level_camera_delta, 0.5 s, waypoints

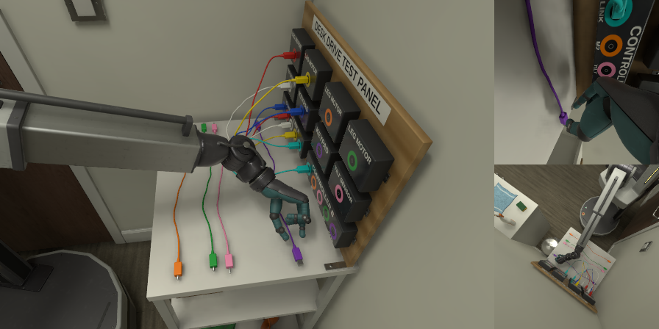R 124 606 359, 14 64 -75, 98 2 20, 10, tips 15 27 122, 15 68 123, 6 36 87, -9 32 78, -18 32 70. Base. Camera 644, 2 72 69, 100 -2 0

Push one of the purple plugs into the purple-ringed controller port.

R505519475500500500501t500500500i500500500m500499500r500500499l501500500 B500500500
